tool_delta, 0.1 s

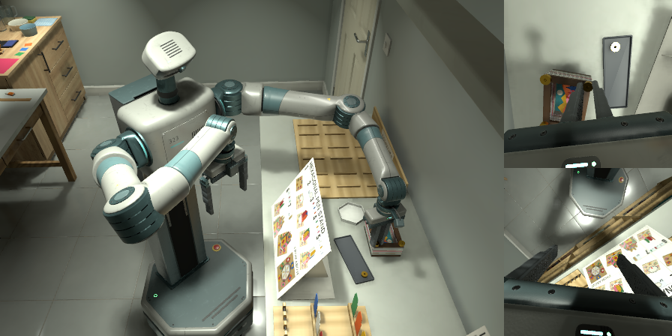R -99 891 861, 0 100 0, 71 0 71, 128. L 411 1148 884, 0 100 0, -95 0 -31, 19. Base. Camera 1227, -2 67 75, 100 3 0

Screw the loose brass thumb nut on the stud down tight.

R499500500500500500500 L500500505500500501481 B500500500
